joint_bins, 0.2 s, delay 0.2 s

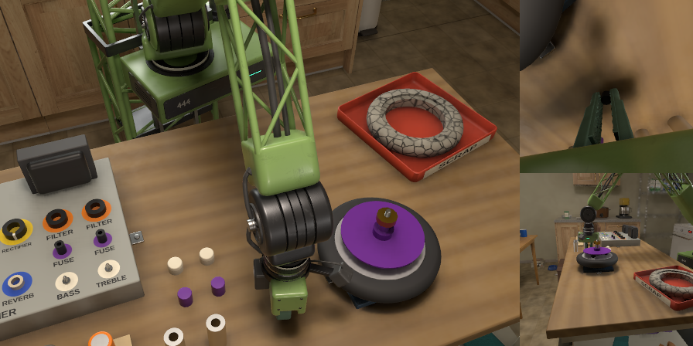R joints 17 39 108 0 34 104, 787 -229 0, 0 0 -100, 85 -52 0, 15. Torso joints 567. Base. Camera 1106 -507 769, -55 40 -73, 58 81 0

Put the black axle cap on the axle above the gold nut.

125 121 126 128 138 120 0 128 128 128 128
